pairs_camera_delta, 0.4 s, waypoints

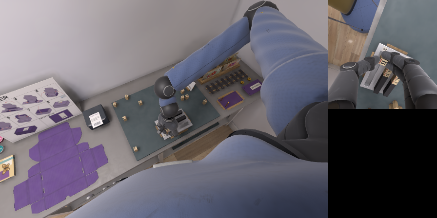R 21 126 863, -1 49 87, -77 -56 31, 7, tips 0 -17 176, 15 7 177, -15 18 178. Head -19 60. Camera 896, 0 -49 -87

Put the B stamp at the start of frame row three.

position x=+3 y=+5 z=+3 rotation rx=+0.6 ry=-1.6 rz=-1.1 grip=-7 thumb thumb_x=+0 thumb_y=+4 thumb_z=-2 index index_x=+0 index_y=+0 index_z=+0 middle middle_x=+0 middle_y=-6 middle_z=-2 | head pan=+0.0 tilt=-0.2
